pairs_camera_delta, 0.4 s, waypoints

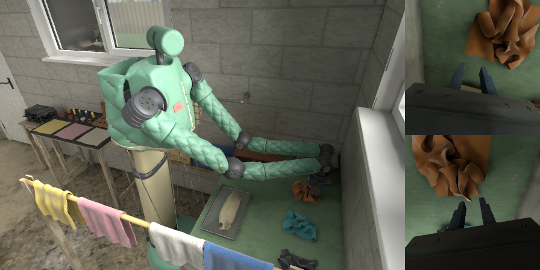R 662 336 1448, 6 85 53, 98 5 -19, 30. L 731 268 1549, 6 85 53, -93 -15 34, 32. Base. Camera 1974, -6 -85 -53

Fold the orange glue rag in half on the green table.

R: position x=+31 y=+16 z=+14 rotation rx=-0.5 ry=-6.2 rz=-3.6 | L: position x=+12 y=+32 z=-2 rotation rx=+0.5 ry=+4.9 rz=+2.9 | base forward=+0 left=+0 turn_left=+0.0
